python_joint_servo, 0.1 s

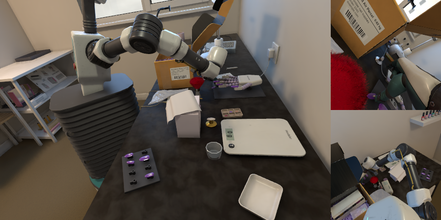R joints -27 117 88 13 43 47, 565 -378 784, 32 11 -94, 33 92 22, 62, tips 15 -6 125, 15 100 126, 6 44 74, -10 40 66, -21 39 60. Torso joints 137. Base. Camera -5 -1057 1195, 31 78 -55, 87 -46 -16
arm.servo_j([-0.470, 2.044, 1.537, 0.235, 0.748, 0.827])
arm.gripper.move(0.062)
arm.move_thumb(0.015, -0.006, 0.125)
arm.move_index(0.015, 0.100, 0.126)
arm.move_middle(0.006, 0.044, 0.074)
arm.move_ring(-0.010, 0.040, 0.066)
arm.move_little(-0.021, 0.039, 0.060)
torso.move(0.137)
base.move(0.000, 0.000, 0.000)

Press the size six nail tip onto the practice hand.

arm.servo_j([-0.461, 2.049, 1.551, 0.201, 0.721, 0.866])
arm.move_thumb(0.015, -0.005, 0.125)
arm.move_middle(0.006, 0.044, 0.075)
arm.move_ring(-0.010, 0.040, 0.067)
